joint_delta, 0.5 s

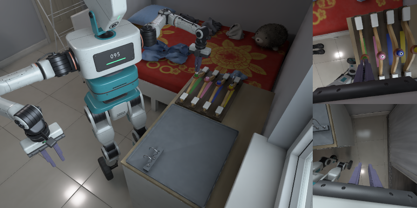R joints 116 77 -107 108 -82 96 -159, 398 -403 1029, 0 0 -100, 17 -99 0, 26. L joints 95 132 -97 124 85 -89 -76, 151 547 935, 0 0 -100, 92 38 0, 4. Torso joints 395. Base. Camera 988 -308 1772, -60 38 -70, 55 84 -2

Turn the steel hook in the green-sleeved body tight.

L499500500501500501501540 B500500500
